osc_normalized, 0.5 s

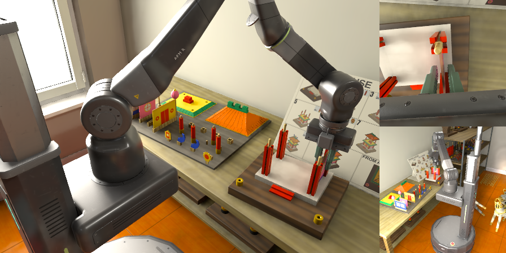R 468 -401 122, 2 0 -100, 9 -100 0, 18. Base. Camera -261 -605 651, 61 61 -52, 70 -72 -2

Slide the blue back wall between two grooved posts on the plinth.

[-0.004, 0.004, 0.231, 0.000, 0.000, 0.000, 0.68, 0.000, 0.000, 0.000]
